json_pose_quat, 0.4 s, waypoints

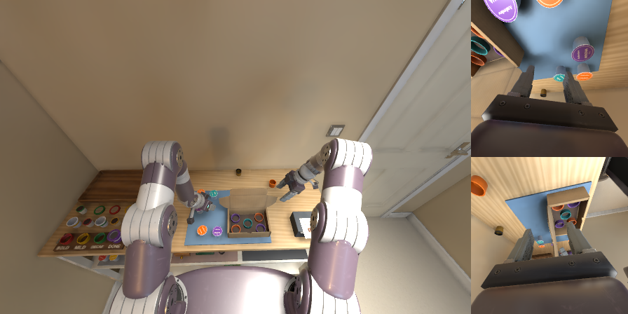R 486 -231 219, 0 46 -89, -100 -1 0, 66. L 469 142 133, 37 -22 -90, 50 87 -1, 58. Base. Camera 26 0 902, 72 0 -69, 0 -100 0
{"right": {"position": [0.486, -0.231, 0.219], "rotation": [0.167, -0.692, 0.682, 0.168], "gripper": 0.066}, "left": {"position": [0.469, 0.142, 0.133], "rotation": [0.210, 0.249, 0.943, -0.060], "gripper": 0.058}, "base": [0.000, 0.000, 0.000]}

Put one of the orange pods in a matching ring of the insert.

{"left": {"position": [0.587, 0.215, 0.118], "rotation": [0.223, 0.053, 0.973, -0.011]}}
